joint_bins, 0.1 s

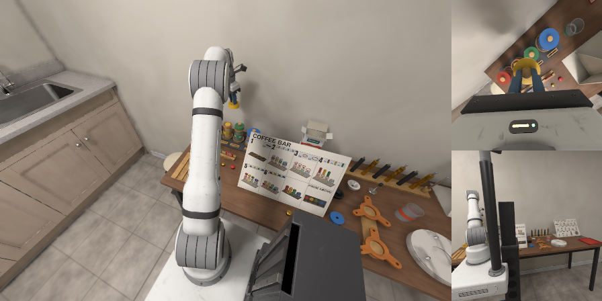R joints 71 40 65 -13 67 58, 243 -663 303, -14 -21 -97, -83 56 0, 20. Torso joints 476. Base. Head -66 47. Camera -44 77 757, 28 -62 -73, -91 -41 0

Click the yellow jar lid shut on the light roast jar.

126 133 131 128 118 127 0 128 128 128 128 128 128
